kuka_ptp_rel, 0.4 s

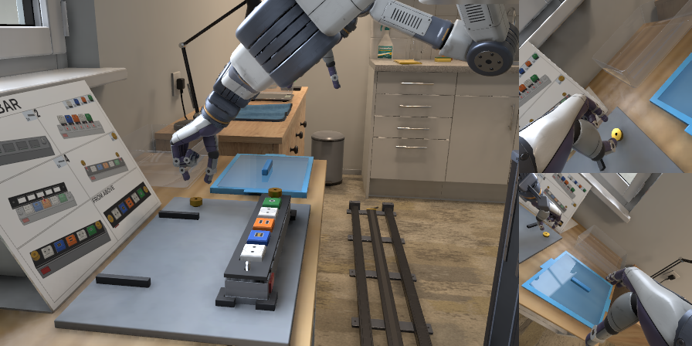R joints -35 23 39 135 46 -75 -8, 309 -410 236, 0 0 -100, 100 0 0, 96, tips 15 -12 123, 21 106 124, 4 106 125, -13 107 122, -28 104 102. L joints 48 2 -88 69 14 -58 69, 533 -112 77, 0 0 -100, -96 28 0, 21, tips 15 -22 124, 15 -72 125, 6 -43 74, -10 -40 66, -21 -39 60. Torso joints 848. Base. Camera 275 823 368, 13 -95 -28, -99 -14 0

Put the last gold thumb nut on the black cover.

L: PTP_REL {A1 -2.68, A2 -1.52, A3 -0.50, A4 -6.45, A5 -2.57, A6 5.23, A7 0.53}
L: GRIP(20.7)
